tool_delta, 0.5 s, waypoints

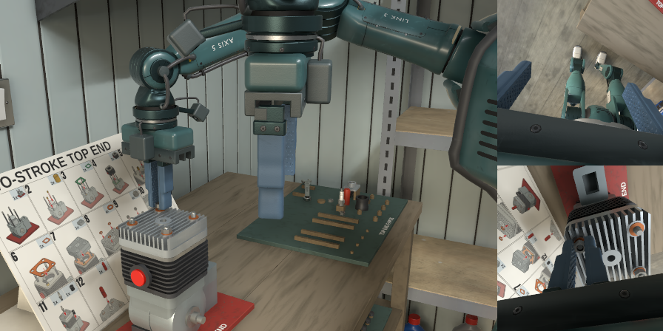R -143 296 782, -1 100 -1, 84 0 -54, 12. L 28 158 465, 0 100 0, 17 0 99, 110. Base. Camera 516, 0 29 96, 100 0 0

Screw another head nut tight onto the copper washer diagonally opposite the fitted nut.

R501500502500501521515 L500500500 B500500500
